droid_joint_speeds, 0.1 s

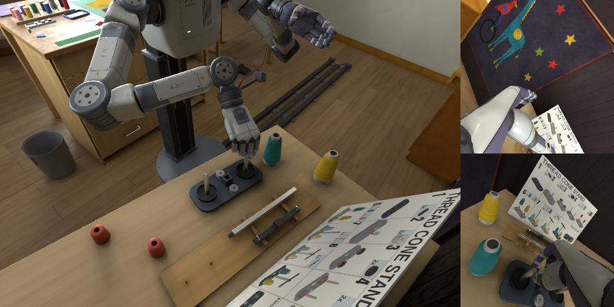R joints 56 51 -58 116 32 -92 74, 565 -258 96, 7 -3 -100, 92 -38 8, 0, tips 8 39 124, 21 56 125, 7 45 69, -9 41 62, -21 40 56. L joints 46 20 -40 134 2 -85 140, 544 23 348, 62 -78 -2, -76 -61 22, 96, tips 15 12 123, 21 -106 124, 4 -106 125, -13 -107 122, -28 -104 102. Torso joints 661. Base. Camera 837 -660 601, -44 53 -73, 76 65 2

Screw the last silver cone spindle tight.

[0.00, 0.00, 0.00, 0.00, 0.00, 0.00, 0.00, 1.00, 0.005, 0.006, -0.011, -0.010, -0.001, -0.002, 0.000, 0.000, 0.000, 0.000, 0.000, 0.000, 0.000, 0.000, 0.000, 0.00, 0.00, 0.00, 0.00, 0.00, 0.00, 0.00, 0.00, 0.000, 0.000, 0.000, 0.000, 0.000, 0.000, 0.000, 0.000, 0.000, 0.000, 0.000, 0.000, 0.000, 0.000, 0.000, 0.000, 0.000, 0.000, 0.00]
